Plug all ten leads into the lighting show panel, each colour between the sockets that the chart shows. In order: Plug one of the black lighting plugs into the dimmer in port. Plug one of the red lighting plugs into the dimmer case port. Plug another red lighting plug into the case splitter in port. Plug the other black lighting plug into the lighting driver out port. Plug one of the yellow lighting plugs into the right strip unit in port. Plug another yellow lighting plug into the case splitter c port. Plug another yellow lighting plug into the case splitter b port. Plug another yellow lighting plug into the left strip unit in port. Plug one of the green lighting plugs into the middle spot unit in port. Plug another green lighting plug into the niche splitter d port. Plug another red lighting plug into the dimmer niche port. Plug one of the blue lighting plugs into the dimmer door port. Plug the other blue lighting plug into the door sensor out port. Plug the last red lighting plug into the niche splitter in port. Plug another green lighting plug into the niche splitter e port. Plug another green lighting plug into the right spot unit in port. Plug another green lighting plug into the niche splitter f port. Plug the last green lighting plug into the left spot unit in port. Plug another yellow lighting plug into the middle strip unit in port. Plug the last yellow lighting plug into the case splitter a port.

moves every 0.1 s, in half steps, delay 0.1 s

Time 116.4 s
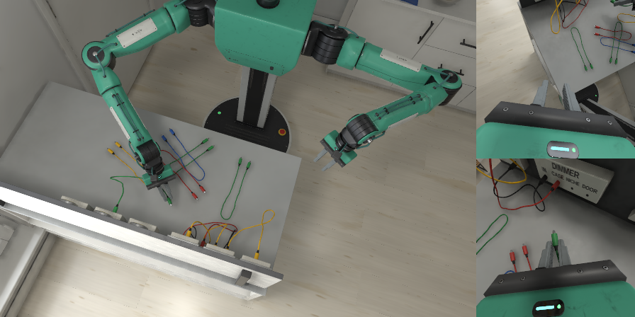C567 R449843350523577440407500464012e390769457 L585788367464592482438491578031e683748426

R482418497498560501500e503492492
R468414494498556501500
R460434466500548500500
R457458436500540500500
R452484425500532500500e536496447
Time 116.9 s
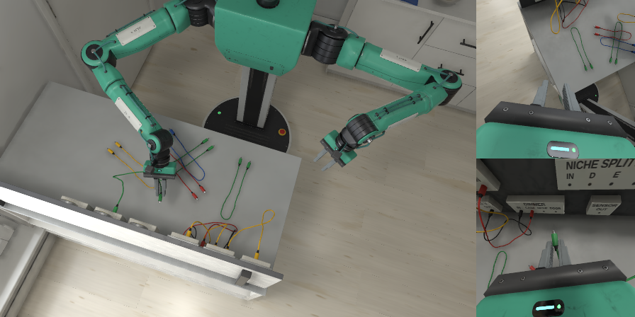C567 R443825346494576436400500510012e391767455 L585788367464592482438492578031e683748426

R446502433500526500500e533500455
R442506455498516501500e519502476
R442504479
R449502494
R462504499
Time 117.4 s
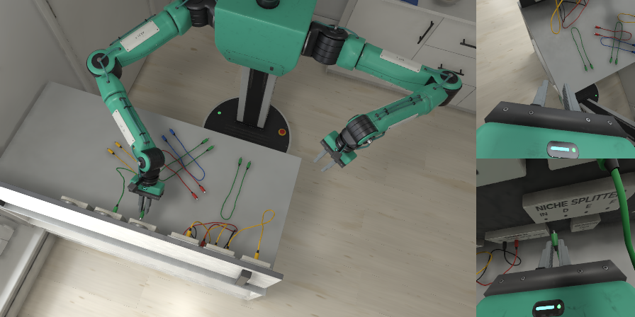C567 R428824331481576438404500529012e396767448 L585788367464592482438491578031e684748426

R480502499
hold
hold
hold
hold
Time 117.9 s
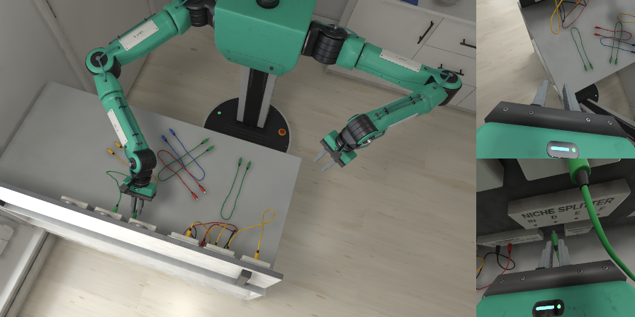C567 R424825330481576438404500529012e396767448 L585788367464592482438491578031e683748426

hold
hold
hold
hold
hold
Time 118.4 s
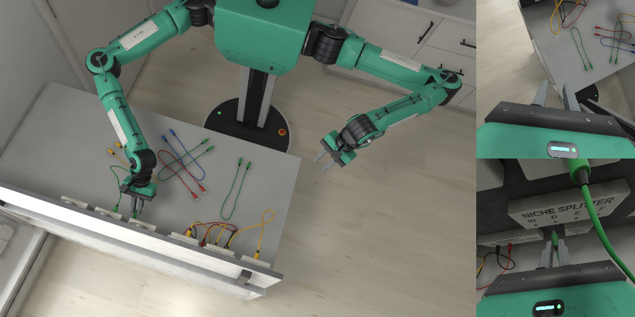C567 R424825331481576438404500529012e396767448 L585788367464592482438492578031e683748426

hold
hold
hold
hold
R490492498
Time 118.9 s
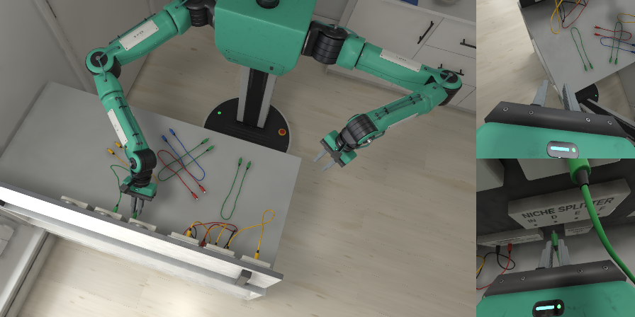C567 R424825331481576438404500529012e396767448 L585788367464592482438492578031e683748426

R482486492
R484488488
R491494487
R495496486
R497496487
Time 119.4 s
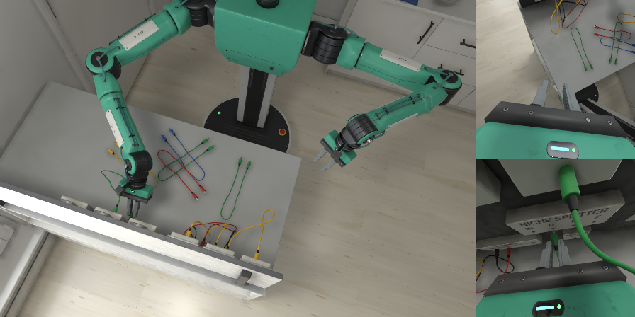C567 R421823327481576438404500529012e397766446 L585788367464592482438492578031e683748426

R495498488
R494498487
R493498483
R491498481
R492498485497502500500
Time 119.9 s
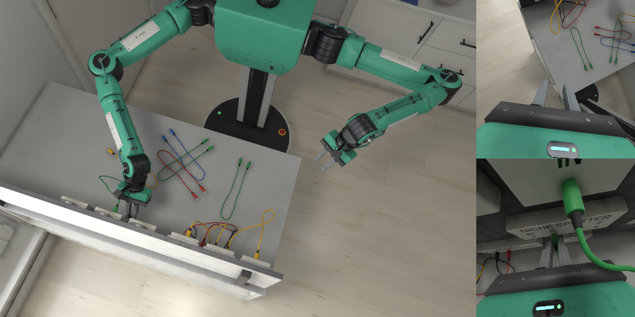C567 R421823325481577439404500529012e399767444 L585788367464592482438492578031e683748425

R494498487
hold
hold
hold
hold
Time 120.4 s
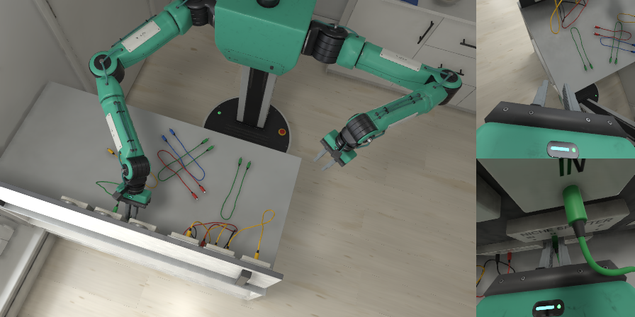C567 R420823324481577439404500530012e399767444 L585788367464592482438492578031e683748425

hold
hold
hold
hold
hold
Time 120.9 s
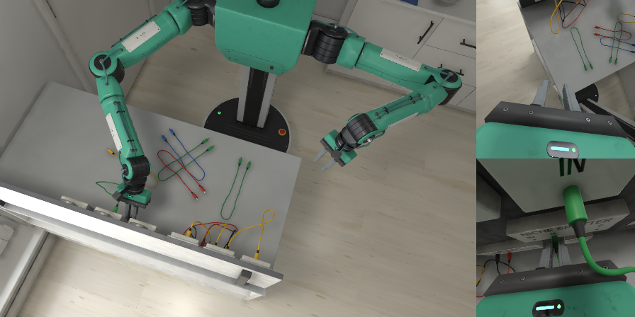C567 R420823324481577439404500530012e399767444 L585788367464592482438492578031e683748425

hold
hold
R497498497498500501500
R497500503500500500515
R498500504
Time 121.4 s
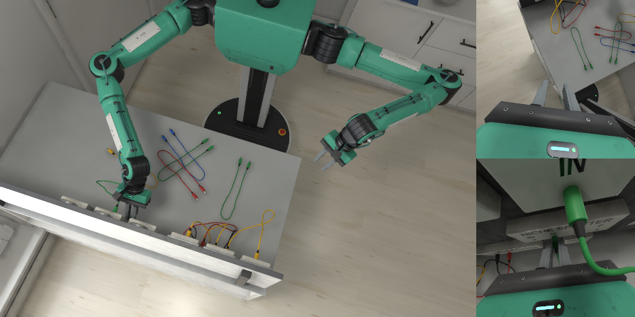C567 R420823324481577439404500530012e399767444 L585788367464592482438492578031e683748425

hold
hold
R499494508
R506494522e494494505
R512492540e482488522
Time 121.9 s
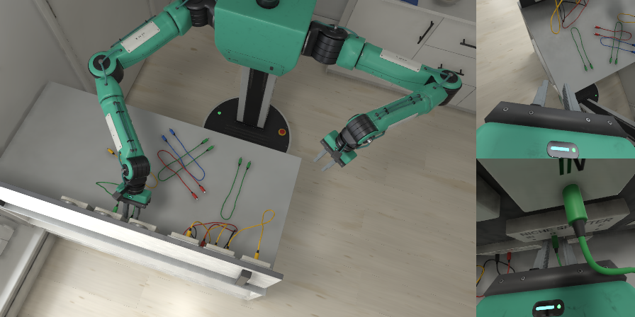C567 R421823325481577439405500530027e398766445 L585788367464592482438492578031e684748426

R518488556500500500503
R524486570500496500504
R538492579500488500500
R551500583500480500500
R566512575502468499500e478500538
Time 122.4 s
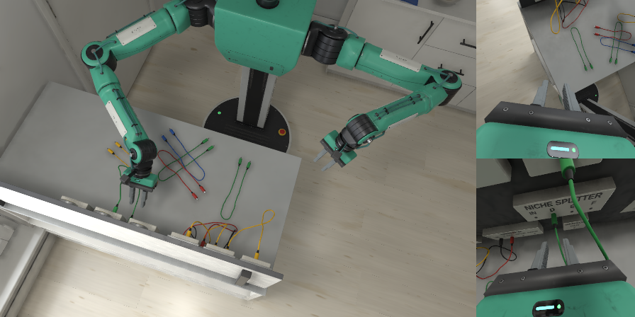C567 R428821342484577438403500524031e389765457 L585788367464592482438492578031e684748426

R579524566502456499500e482500531
R589536552499448498500e492508518
R594544540499440498500
R593548533500438500500
R593554530500438500500
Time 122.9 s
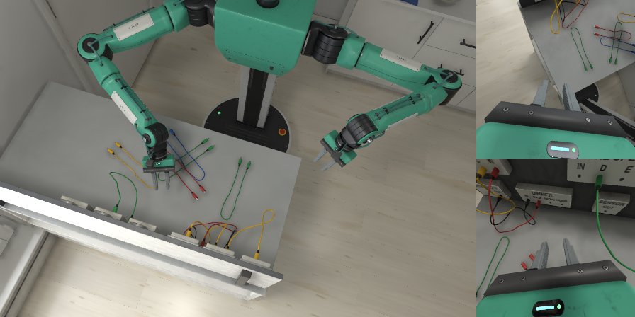C567 R451829356513577437402500479031e387767462 L585788367464592482438492578031e683748426

R585556524500442497500
R574558520500450497500
R554558516500464500500
R535554512500476500500e517516477
R515544508e514514482
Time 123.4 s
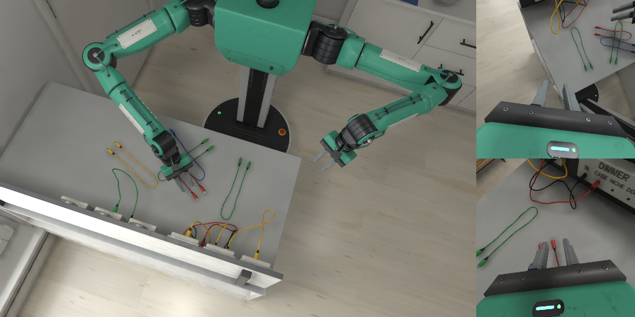C567 R470845361539577449421500439031e392771455 L585788367464592482438492578031e683748426

R505532506
R500518503500500500500
hold
hold
hold
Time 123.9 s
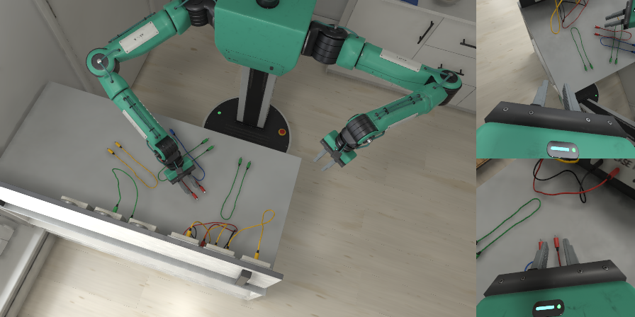C567 R471852362541577450423500437031e393773454 L585788367464592482438492578031e683748426

hold
hold
hold
hold
R503508500
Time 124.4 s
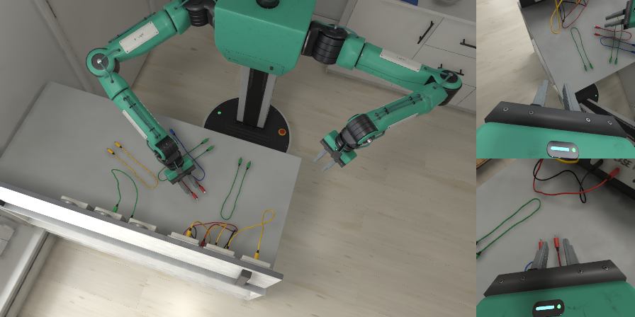C567 R471851362541577450423500437031e393773454 L585788367464592482438492578031e683748426

R507520496
R508532493
R508538493
R506536498
R503532500
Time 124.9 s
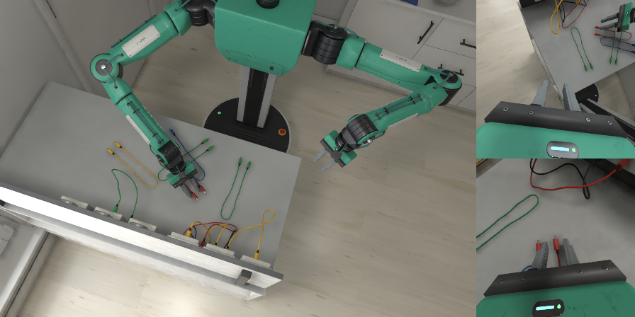C567 R473860360541577451423500437031e396778451 L585788367464592482438492578031e683748426

R497526503
R498516504
R500508503
hold
R500502503500500500469
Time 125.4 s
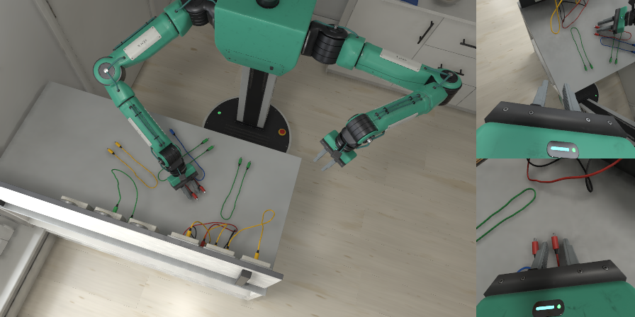C567 R473864360541577450423500437030e397781451 L585788367464592482438492578031e683748426

hold
hold
hold
R503502503500500500500
hold
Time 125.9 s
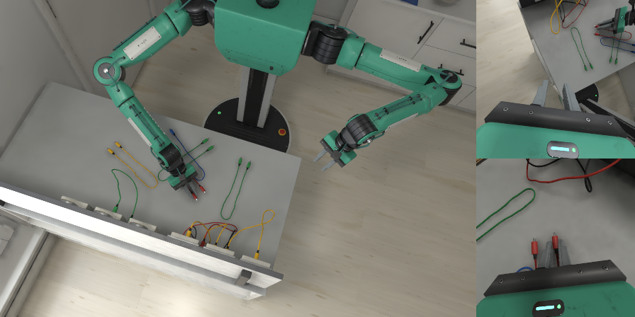C567 R473864360540577450422500437012e397781451 L585788367464592482438492578031e683748426

hold
R503480503
R501456502500502500500e493474498
R495436497500516500500
R486430493500532500500
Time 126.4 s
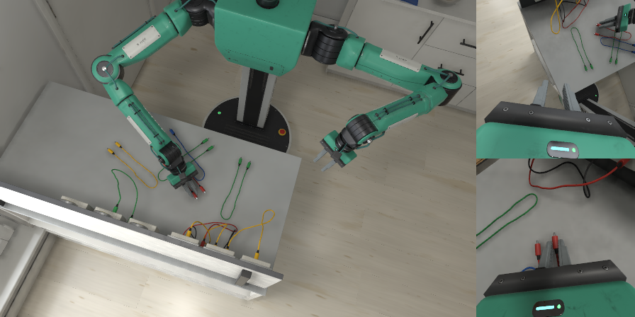C567 R473858359539577449421500438012e396779451 L585788366464592482438491578031e683748426

R479444489500550500500
R474464480500562500500
R471480473498568501500
R468488464498570501500e533534471
R464500444497566500500
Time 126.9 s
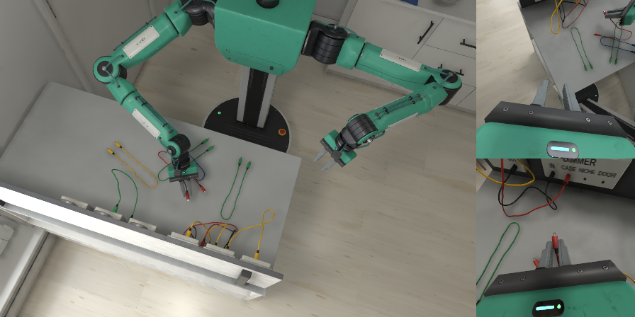C567 R467847354509577437401500486012e396784454 L585788367464592482438492578031e683748426

R461508422500558500500
R464516411500544500500
R469518407500528500500e562510440
R477518416498514501500e556502448
R486510430498508501500
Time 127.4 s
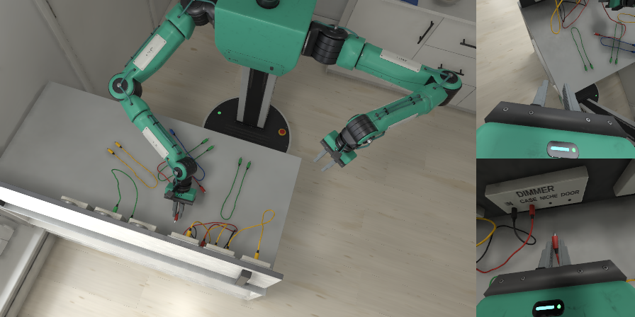C567 R457851330482577438404500527012e413790438 L585788366465592482438492578031e683748426

R493504447
R498500462
R500498482499500498500
hold
hold
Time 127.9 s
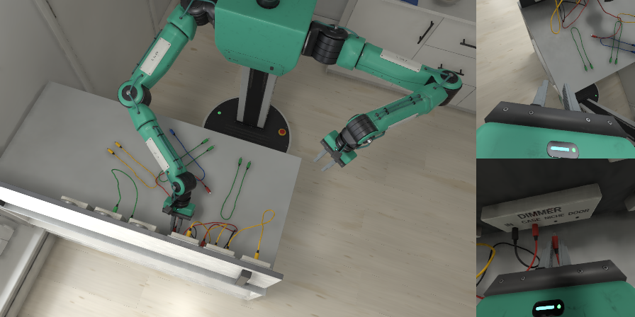C567 R457852321481576438404500529012e419790433 L585788367464592482438491578031e683748426

hold
hold
hold
hold
R490492495
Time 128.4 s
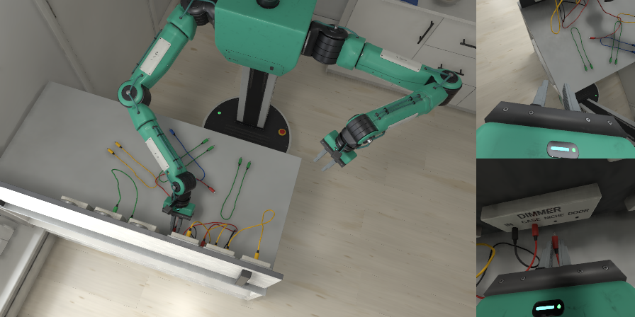C567 R457852321481576438404500529012e419790433 L585788367464592482438491578031e683748426

R482488489
R482490486
R491494487
R494496487
R495498488
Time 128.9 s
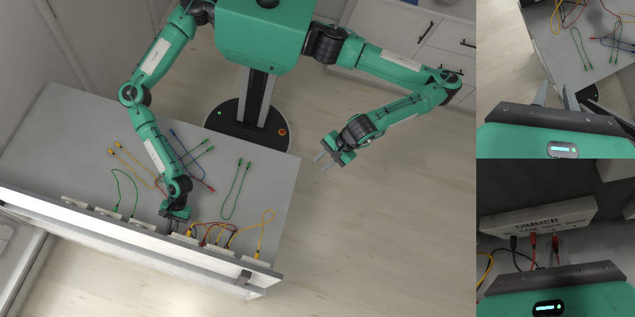C567 R453851317482577438404501529012e421789431 L585788367464592482438492578031e683748426

R495498488
R495498488
R494498487
R494498487
R494498487
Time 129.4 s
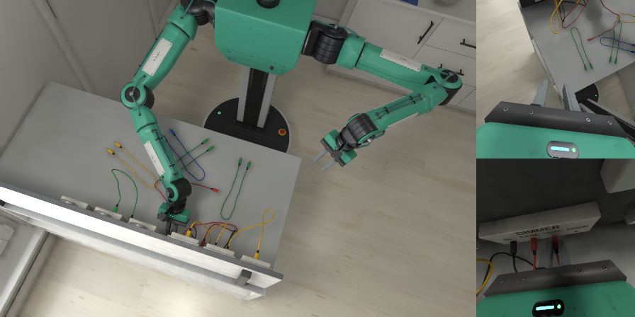C567 R453851314482577439404500529012e423789430 L585788367464592482438492578031e683748426

R495498488
hold
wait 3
R496498498498500501500
R498498504500500500515e500494497
hold
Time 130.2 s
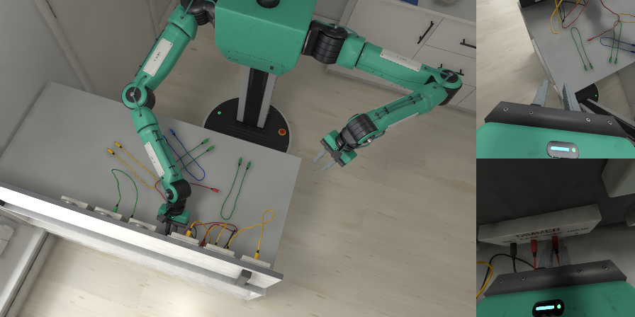C567 R453851314481577439404500529012e423788429 L585788367464592482438491578031e683748425

hold
hold
R501496507
R506496524
R511494543
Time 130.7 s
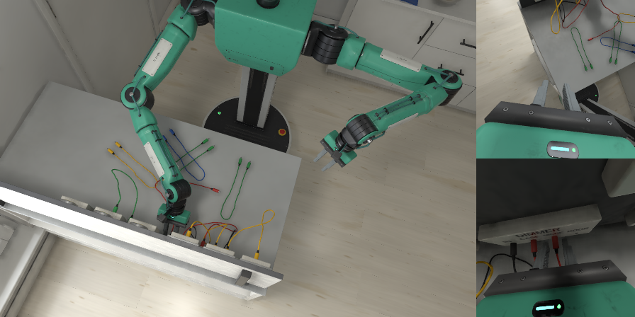C567 R453851314481577439404500529027e422788430 L585788367464592482438492578031e684748426

R516490563
R522488579500500500503e460500530
R527488594e455500537
R530486601500496500500e455502542
R529486605500490500500e452500548
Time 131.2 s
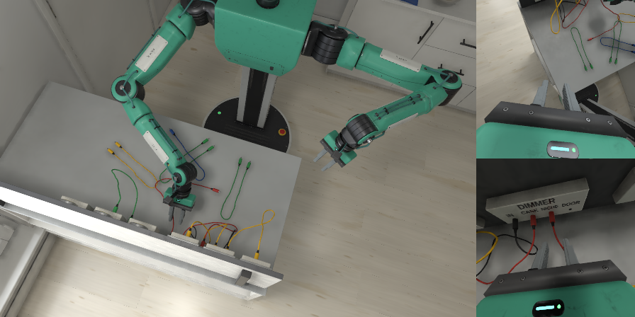C567 R459848334482577439404500529030e410789440 L585788367464592482438491578031e683748426

R523486608502480499500e447496555
R513490603502464499500e438484566
R505490597500448500503
R497490578500438500500
R491494559502432499500
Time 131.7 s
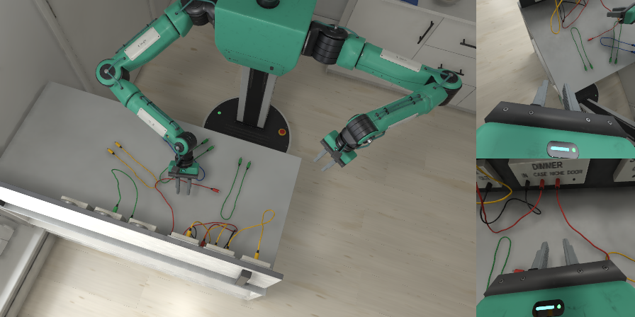C567 R463845361502577436400500497033e393783459 L585788367464592482438491578031e683748426

R487496546502430499500
R485496540502432499500e465434536
R485494534499438498500e478430517
R484494530499446498500e487432503
R485494529500450500500e491458505
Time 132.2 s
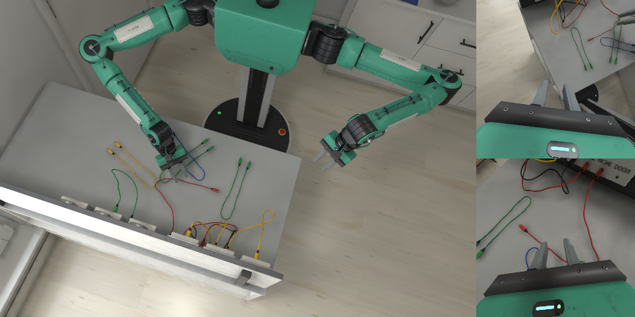C567 R460844372538577449419500441033e384767468 L585788367464592482438492578031e683748425

R486494526500450500500e492500518
R488496529500448500500e496540525
R488496535499442498500
R486494539499436498500
R486494539499432498500
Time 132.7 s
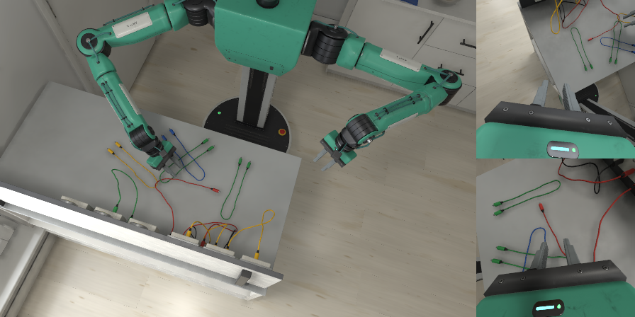C567 R456844380557577473457500410033e383772473 L585788367464592482438492578031e683748425

R486496539500430500500
R486496539500430500500e515508468
R486494539500432500500e517502461
R485494537500432500500e518500460
R483496539500432500500e521500455
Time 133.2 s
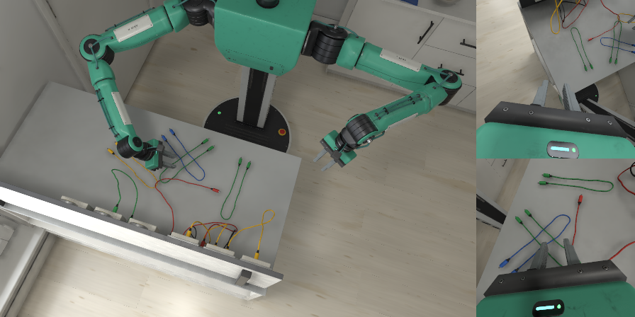C567 R452842390563577513520500402033e386774466 L585788367465592482438492578031e683748426

R485496540500432500500e523498453
R485496540500432500500e521496460
R485496540498432501500e521494460
R483496539500432503500e523486456
R485496540501432502500e521482460
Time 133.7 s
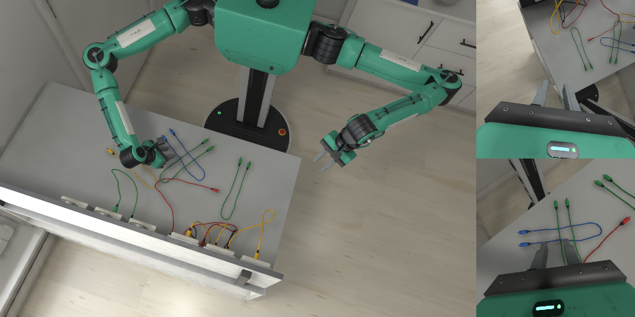C567 R448842399546577545570499428033e390773458 L585788367465592482438492578031e683748426

R483496539500432500500e518486469
R483496539500432500500e516488473
R485496540500432500500
R485496540500434500500
R485498540500432500500
